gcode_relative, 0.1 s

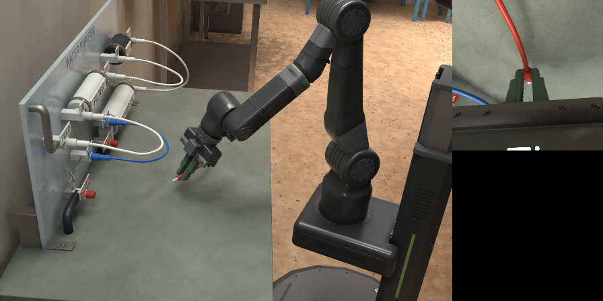R 452 274 51, 41 23 -88, -87 39 -31, 12. Base. Camera -177 1373 890, 36 -78 -52, -90 -44 5

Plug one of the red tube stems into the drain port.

G91 G1 X-1.7 Y21.2 Z-1.5 A-1.3 B-1.8 C-1.7 S0.0
